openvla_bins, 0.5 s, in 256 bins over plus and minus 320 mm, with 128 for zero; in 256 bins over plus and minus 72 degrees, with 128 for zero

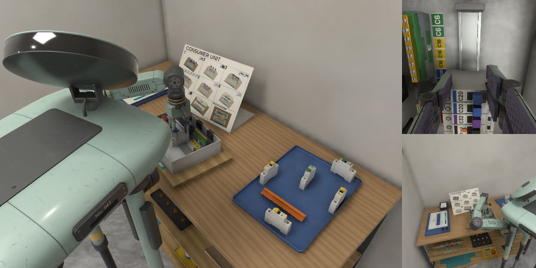R -84 -10 1177, 3 77 64, -84 37 -40, 44. Base. Camera 829, -4 -78 -63

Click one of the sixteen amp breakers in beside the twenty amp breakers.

128 128 128 128 128 128 117 128 128 128
